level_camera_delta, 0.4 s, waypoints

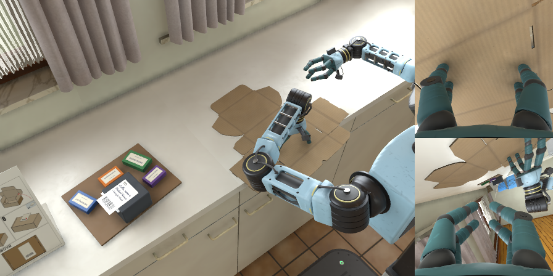R 358 978 1160, -88 22 -41, 32 -38 -87, 18, tips 18 -17 131, 19 17 131, -19 17 131, -19 -17 131. L 260 1105 914, 0 100 0, -95 0 -32, 112, tips 19 66 131, 19 -68 131, -19 -67 131, -19 66 131. Base. Camera 1119, -4 76 65, 100 5 0

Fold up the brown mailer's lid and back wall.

R499501501500500500501t500499500i500500500m500500500r500500500 L499508497499511501491t499498501i500507502m500504501r500495502 B500500500
